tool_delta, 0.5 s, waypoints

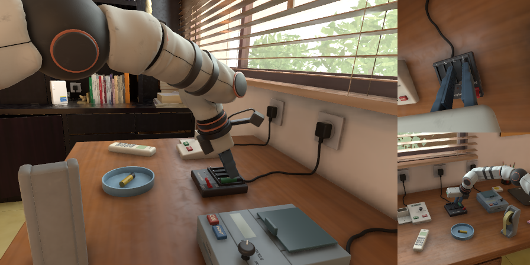R 87 235 519, 39 90 21, 25 11 -96, 18. Camera 283, 1 27 96, 100 -4 0

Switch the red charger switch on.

R487498476491496510506
